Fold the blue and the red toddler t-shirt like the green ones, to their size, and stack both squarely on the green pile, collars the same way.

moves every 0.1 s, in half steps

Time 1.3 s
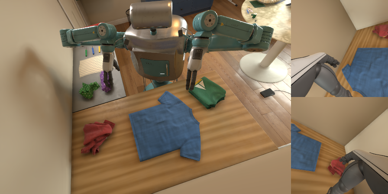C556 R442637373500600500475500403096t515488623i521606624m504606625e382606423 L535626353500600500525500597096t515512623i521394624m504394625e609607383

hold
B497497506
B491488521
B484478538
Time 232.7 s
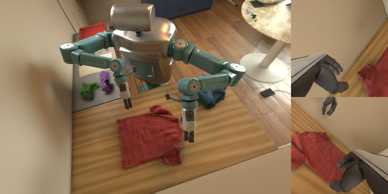C556 R458671354500600496514496401042t515519624i521575625m504575625e383615404 L526662300501599485497515599033t515477624i521429625m504429625e588639364

R566516518504494499500 L484540457506504501500
R564518518504494501500 L486542457506504501500
R563518520502492500500 L487544460506504501500
R561520519502492499500 L485544461506506499500
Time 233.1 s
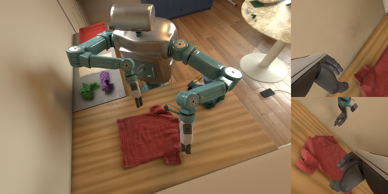C556 R472675358500600498519498402042t515519624i521575625m504575625e394617397 L523671291500600491500509600033t515477624i521429625m504429625e584642360

R559522519502494499500 L484544463504506499500e480508483
R558524516502494500500 L484546465504504501500
R558526516502492500500e547538477 L486546466506502501500
R561532519502492500500e546564474 L484552463506502499500
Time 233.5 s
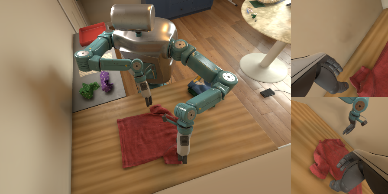C556 R484681361500600500524500403042t515519624i521575625m504575625e404621392 L519681284500600496503504600033t515477624i521429625m504429625e579645356

R562540517500494500500e551568478 L482556463506502499500
R554546515500494500500e545568484 L485560469506500501500
R540554512500494500500e533580490 L491562479504500501500
R521564505e515590498 L495560488502500500500
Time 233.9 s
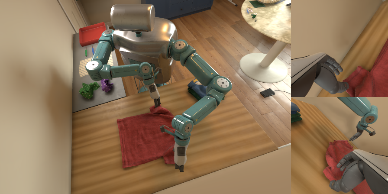C556 R494690364500600500528500404042t515519624i521575625m504575625e413637389 L517692279500600499503501600033t515477624i521429625m504429625e573649352

R508566502e503590505 L497556495
R501554502e498578508 L500542500500500500500
R500540500e496562509 L500530500
R499522498e496534507 L500514500
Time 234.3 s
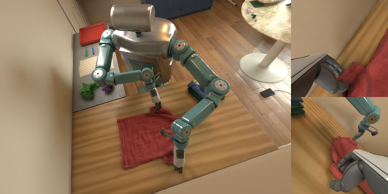C556 R495701364500600500528500404041t515519624i521574625m504575625e414653390 L516702278500600500504500600034t515478625i521429625m504429625e572652352

hold
Ri500501501
L500504500
R498506500502500500500
Ri501501501
Rt500503500i500498500m500498500 Lt500498500i500503500m500503500
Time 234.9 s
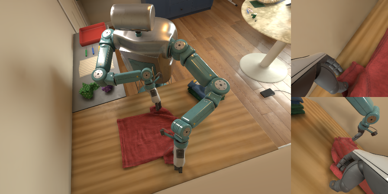C556 R495701364500600499528499404041t515518624i521574625m504575625e414655390 L516702278500600500503500600033t515477624i521429625m504429625e572652352

Rt500505500i500495500m500496500 Lt500495500i500505500m500505500
Rt500505500m500496500e501516502 Lm500505500
R500508500t500505500i500495500m500496500 L501504502t501495500i500505500m500505500
Rt500504500i500495500m500496500e501522504 Lt501495500i500505500m500505500
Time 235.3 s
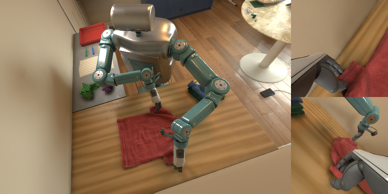C556 R495701364501600499528499404032t515524624i521571625m504571625e414657391 L516702279500600500504500600024t515473624i521434625m504434625e572652352

R498508500t500504500i500495500m500496500 L501504502t501495500i500505500m500505500
R498508500t500504500i500495500m500496500 Lt500495500i500505500m500505500
Rt500504500i500501500m500496500 L502504500t500495500i500505500m500505500
R500508500t500504500i500501500m500496500 L501504502t500495500i500505500m500505500
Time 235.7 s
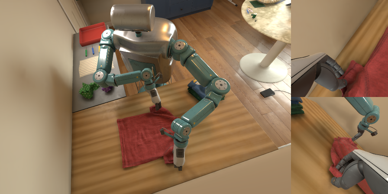C556 R495701363501600499528499404024t515528624i521567625m504567625e414658391 L516702279500600500504500600014t515469625i521440626m504440626e572652353

Rt500504500m500496500 Lt500494500i500506500m500506500
R499506498t500504500m500496500 L501504502t500494500i500506500m500506500
Rt500504500m500495500 Lt500494500i500506500m500506500
R499506498t499504500m500495500 L501504502t500493499i500507499m500506499
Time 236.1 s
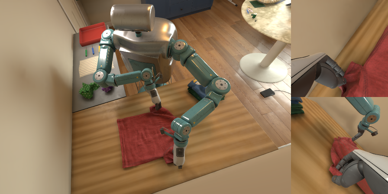C556 R495701363501600499528499404016t516533624i521567625m504561625e414658391 L516701280500600500504500600002t515464625i521446626m504447626e573652353

Rt499504500m500495500 Lt500493499i500507498m500507499
R500506498t500504500m500495500 L501506502i500504499m500502499
Rt500505500m500495500 Lt502481493i499513495m501506496
Rt500505500m500495500 Lt504467485i497522490m501511494
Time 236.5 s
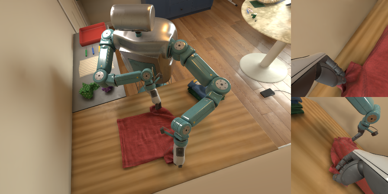C556 R495701363500600499528499404008t515538625i521566625m504556626e414658391 L516701280500600500504500600000t515462625i522449626m504449626e573652353

R498506500t500505500m500495500 Lt506458476i496529484m501515491
Rt500506500m500494500
Rt500506499m500493499 Lm502515492
Rt500507499m500499499 Lt507459477
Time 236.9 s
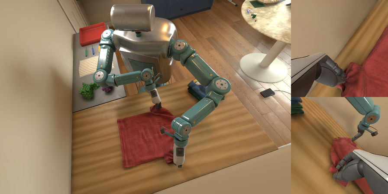C556 R495701363500600499528499404003t515541626i521566625m504552627e414658391 L516702280500600500504500600000t514460625i522451625m504449626e573652353

Rt500510496i500497499m501495497
Rt502524489i500487497m501490495 Lt507459477
Rt504535479i499479492m501485492
Rt504535478i499480492m501484491
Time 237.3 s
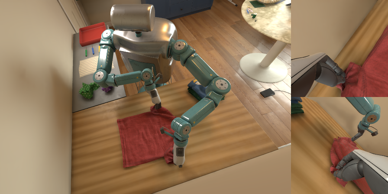C556 R495701363500600499528499404000t518547623i521562624m504552626e414658391 L516702280500600500504500600000t513460625i522451625m503449626e573652353

R501506504504498501500 L502504499498498500500
R502504509506496501500 L503502497496498499500
R501502513508494502500 L505500497496498499500
R502498515510492502500 L505498497494498501500
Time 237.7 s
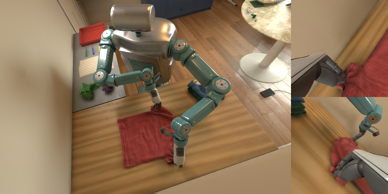C556 R495701364499600502531502405000t518548623i520561624m504552626e414658391 L517701280500600498503502600000t513460625i522451625m503449626e573652353

R504496517509492504500 L505496495492498500500
R504496517509492504500 L505496495492498500500m503516491
R504496516509492504500 L505496495492498500500
R502494515510494502500 L505496495492498500500
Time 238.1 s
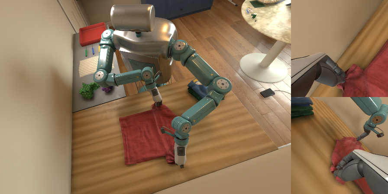C556 R496701368496600509536510407000t518548623i520562624m504551625e415657390 L518701278500600492501508600000t513460624i522452625m503449626e575652354

R502494515510494502500 L503496497492498500500
R502496515509492504500 L503494497494498501500
R503496513507494504500 L503496497496500501500
R502498509506496501500 L503498497496500499500
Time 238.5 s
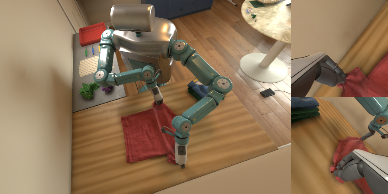C556 R496700371494599514540516410000t518548623i520562624m504551625e417656390 L518700278500599488500512599000t513459624i522452625m503449626e576652355

R501498504
hold
hold
hold
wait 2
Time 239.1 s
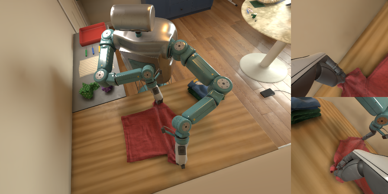C556 R497699372493598516541517410000t518548623i520562624m504551625e417656390 L519700277500599486500514599000t513459624i522452625m503449626e576653355

R506502493 L502500507
R511502488 L505500514
R515500491 L513500515
R515500498500498500500 L518500511
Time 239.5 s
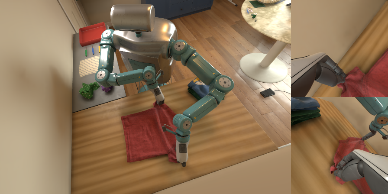C556 R499699370493598516541518410000t518548623i521562624m504550625e419656390 L520699280500599486500514599000t513459624i522452625m503449626e578652356

R520500503 L522502510
R523502508500496500500 L529502509
R527502509 L533502510
R529502509500496500500 L533502508
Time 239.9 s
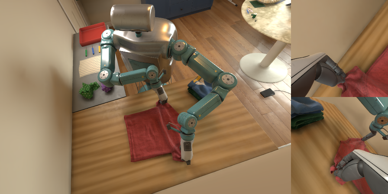C556 R504699371493598516543518411000t518548623i521562624m504550625e423656390 L527700282500599486500514599000t513459624i522452625m503449626e582651360

R525502506 L527502507
R519502505 L519502505
L512500503
R504500501
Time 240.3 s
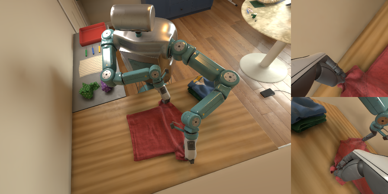C556 R507700372492598516544518412000t518548623i521562624m504550625e427656390 L530700282500599486500514599000t513459624i522452625m503449626e585650362

hold
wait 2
R500500502 L500500498
R496500507t501527484i500484494m500490494 L499500494t507465482i497521489m502512493
R495500511t499506495i500494498m500503498 L499500487t504486493i499504497m502499497
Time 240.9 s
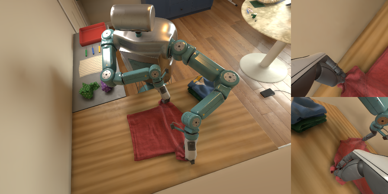C556 R507700373493598516544518412000t518549622i521562624m503548624e427656390 L530700282500599486500514599000t512459624i521452625m501449626e585650362

R495498513t497482501i500505501m501517501 L499498485t503510499i500485501m502486499
R494498515t497475502i500508501m501520502 L501498486t503518500i500480501m502482499
R492498515t497473503i500509502m501519502 L501498486t504521501i499477500m502483500
R493498513t499486501i500505501m500508500 L501498486498500501500t501512501i499488499m501492500
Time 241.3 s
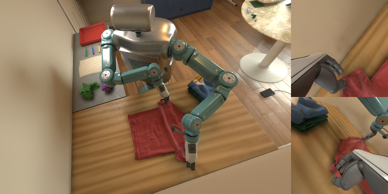C556 R506699376493598516544518412031t515524624i521570626m504570625e425657390 L530699278500599486500514599031t515476624i521430625m504430625e584651361

R493498513501500502500t500496500i500501500 L501496486496500501500t500503500i500497499
R493496513503500503500m500499500 L501496488496500499500i500501500m500501500
R493496513504500501500 L500496490496500499500
R493496511504500501500 L500496490
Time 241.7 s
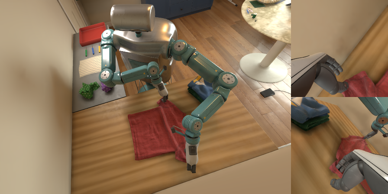C556 R504699379492598518544520412032t515523624i521570625m504570625e425657390 L531699276500599483500517599032t515477624i521430625m504430625e583651360

L499498494498500500500
R500498502
L500500500
hold
R500498500t500497500i500503500m500504500e499488498 L502496500t500504500i500496500m500496500
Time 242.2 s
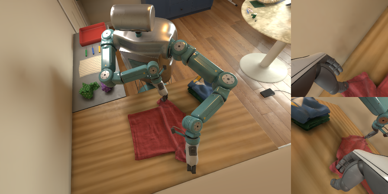C556 R504698380491598519544521412032t515523624i521570625m504570625e424656390 L530698275500599483500517599031t515477624i521430625m504430625e583651360

R496480499500502500500t500491500i500509500m500509500e496468493 L503480503500498500500t500510500i500491500m500490500
R491458496498504500500t500486500i500514500m500514500e490448491 L505458505502498500500t500514500i500486500m500485500e506478501
R484440490496508499500t500483500i500517500m500516500e482428489 L507438512504496501500t500517500i500483500m500483500
R477432484496508499500t500482500i500517500m500517500e477416492 L512430517504496501500t500518500i500483500m500483500
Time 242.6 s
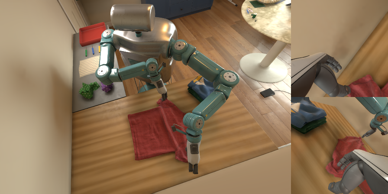C556 R502691378492598517541519411059t515510624i521584625m504584626e422646388 L532690277500599484498516599060t515490624i521415625m504415625e584647360

R474448479497508497500t500485500i500514500m500514500e472428497 L514448520504496499500t500515500i500486500m500486500
R471468474495508497500e467444502 L513470522504494499500m500492500
R468484471494508499500e466456504 L512484528504494501500
R467488467494506499500e466472504 L511486531504496501500
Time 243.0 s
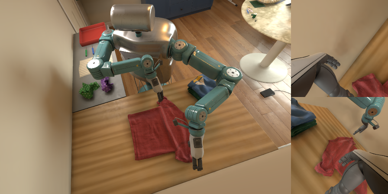C556 R496682373495599514536515408088t515495624i521598625m504598626e416633388 L534682282501599487495513599088t515505624i521401625m504402625e587644363

R466490463494506499500m500501500 L510490535504496501500
R462490456494506499500 L509492537504496501500
R461492451494506499500 L510492544504494501500
R460494447496506499500 L507492547
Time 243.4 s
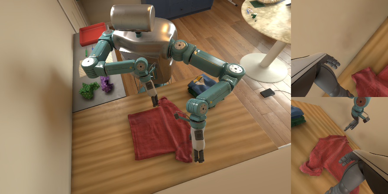C556 R488680364496599510532511406089t515495624i521598625m504598626e408632389 L537680290500599489491511599089t515505624i521401625m504402625e591643367

R457494442496506499500 L506494551504496499500
R454494437494506499500 L507496553504494499500
R450496434492506498500e465500510 L506496557504494501500
R449496430494506499500e469500509 L506496561504496501500
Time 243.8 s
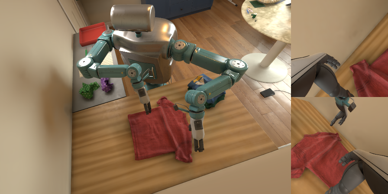C556 R478679351498600507528507404089t515495624i521598625m504598626e401633391 L538679301501600491488509599089t515505624i521401625m504402625e595641372

R448496425494506499500e473502508 L507496565504496501500
R446498419495506497500e478508507 L506498567504496501500
R443498414494506499500e482508506 L505498571504496499500
R442500416494506499500e489508503 L505500573504496499500
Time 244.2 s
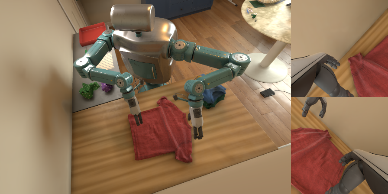C556 R467678334499600503524503403089t515495624i521598625m504598626e397634393 L540678316501600493485507599089t515505624i521401625m504402625e600638380

R453502431494504499500 L504500561504496501500
R467500449 L502500542502496500500
R482498473496502499500 L501500521
hold
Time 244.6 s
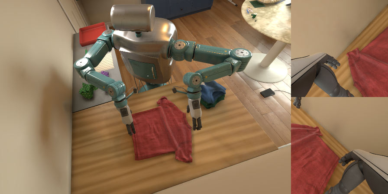C556 R459679323500600500522500402089t515495624i521598625m504598626e396635393 L540679325501600494482506598089t515505624i521401625m504402625e602636385

R500500500
L500500500
hold
hold
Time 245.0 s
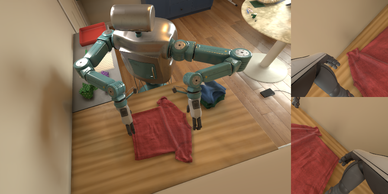C556 R459679323500600500522500402089t515495624i521598625m504598626e396635393 L540679326501600495482505598089t515505624i521401625m504402625e602636384

R505510495 L492510508502500500500
R513522489 L482522516
R518538484 L474536520504498501500
R518542484 L477536517506496501500
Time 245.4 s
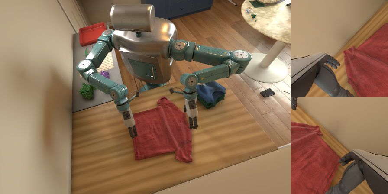C556 R462684320500600500522500402089t515495624i521598625m504598626e399638392 L537684329500600497481503598089t515505624i521401625m504402625e601637382

R511528488 L487520509
R505510497 L497506503
hold
hold
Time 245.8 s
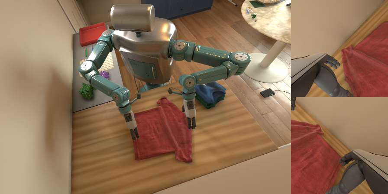C556 R462687320500600500522500402089t515495624i521598625m504598626e401640391 L536685330500600498481502598089t515505624i521401625m504402625e600638380

R494500499
R490500498
R488500497
R486500497
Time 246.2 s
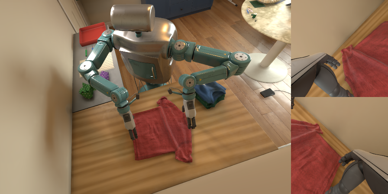C556 R460687319500600500522500402089t515495624i521598625m504598626e400640391 L536685330500600498481502598089t515505624i521401625m504402625e600638381

R484500496
R484500496
R484500496
R484500496
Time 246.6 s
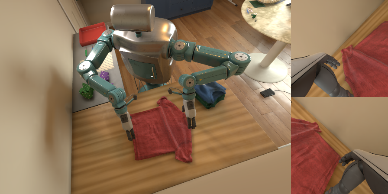C556 R458687318500600500522500402089t515495624i521598625m504598626e398640392 L536685330500600498481502598089t515505624i521401625m504402625e600638381

R486500497
R492500498
R496500499
hold
hold
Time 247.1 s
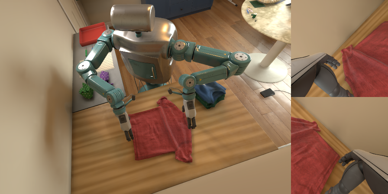C556 R455687318500600500522500402089t515495624i521598625m504598626e397640392 L536685330500600498480502598089t515505624i521401625m504402625e600638381

hold
R498500500 L499500498
R494500499 L495500495 B499500502
R490500498500502500500 L492500492500502500500 B498499505
R486500499500504500500 L488500491500504500500 B498498508
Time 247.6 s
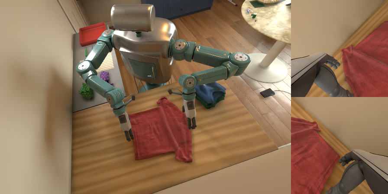C556 R456687318500600500522500402089t515495624i521598625m504598626e397640392 L536686330500600498480502598089t515505624i521401625m504402625e600639380

R482500498500504500500e491492504 L482500487500504500500 B497498510
R476500496500504500500 L478500482500506500500 B496497512
R474498496500506500500 L476500480500506500500 B496497513
R468500496500506500500 L470498478500506500500 B495496515
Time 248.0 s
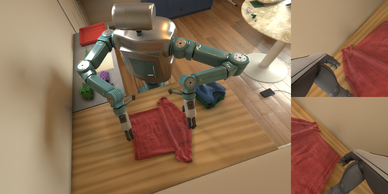C556 R456686318500600500522500402089t515495624i521598625m504598626e396639392 L536685330500600498480502598089t515505624i521401625m504402625e600641381

R465502493500508500500 L467500473500506500500 B494496517
R465500493500508500500 L465500473498508500500 B494496519
R460498494500508500500 L466500471498508500500 B494496521
R458500494500508500500 L463500468500508500500 B493495522
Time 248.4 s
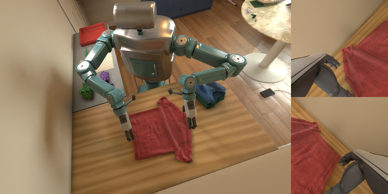C556 R456687318500600500522500402089t515495624i521598625m504598626e396640391 L536685330501600498480502598089t515505624i521401625m504402625e599644383

R456500493500510500500 L460500470500510500500e472506462 B493495522
R456500493500510500500 L458500469500510500500 B493495522
R455500491500508500500 L459500465500510500500 B493495523
R456500493500508500500 L459500467500510500500 B493495523
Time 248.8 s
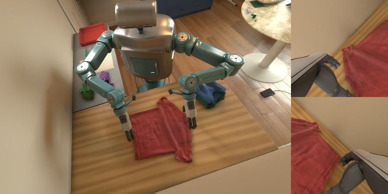C556 R456686318501600500523500403089t515495624i521598625m504598626e396640390 L536685330501600498480502598089t515505624i521401625m504402625e598646386

R456500493500510500500e477492509 L461500468500510502500 B493495523
R456502493500510500500 L461500468500508502500 B493495522
R458500494500508500500 L462500470498508500500 B493495521
R458500494500508500500 L464500471498508500500 B493495520
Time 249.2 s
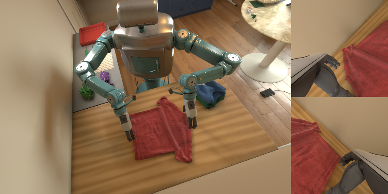C556 R457687318501600500523500403089t515495624i521598625m504598626e395640390 L537685330500600498480502598089t515505624i521401625m504402625e596647390

R463500493500508500500 L466500471500508500500 B494496519
R467500494500508502500 L469500474500508500500 B495496518
R470500495501506502500 L471500476500506500500 B495496516
R472500495500506500500 L474500481500506500500 B495497514
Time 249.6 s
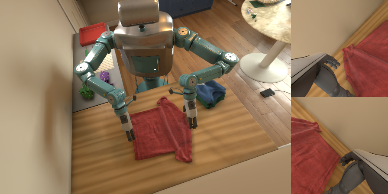C556 R457687318500600500523500403089t515495624i521598625m504598626e395640389 L537685330501600498480502598089t515505624i521401625m504402625e594648393

R476498496 L479500485 B496498512
R483500496500504500500 L485500486500504500500 B497498510
R484502496 L486500488 B498498507
R488500497 L492500492498502500500 B499499505
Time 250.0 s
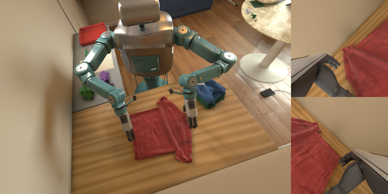C556 R457687317500600500523500403089t515495624i521598625m504598626e395640388 L537685330501600498479502598089t515505624i521401625m504402625e593649395

L495500495
R500500500
R500500500500502500500
hold
